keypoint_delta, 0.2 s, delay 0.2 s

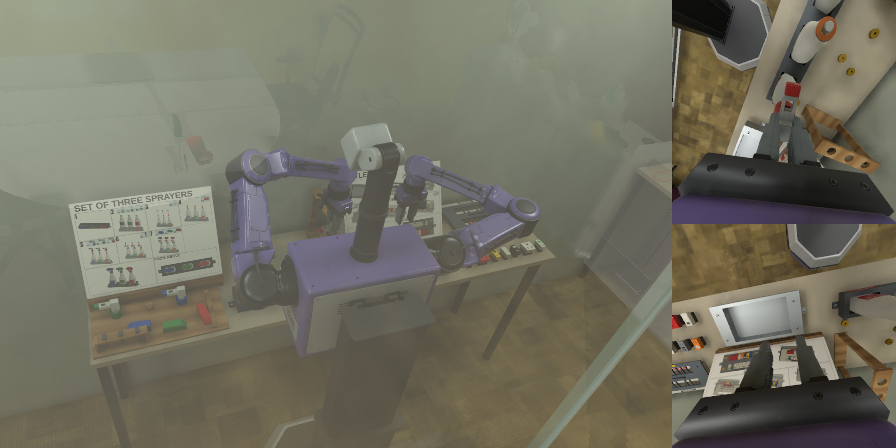R 365 1086 1323, 0 100 1, -93 0 -37, 34. L 124 1081 1250, 0 100 0, -60 0 80, 16. Base. Camera 1361, 8 65 76, 99 -12 0

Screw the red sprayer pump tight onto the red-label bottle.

R500500500 L500511500509500486490500512
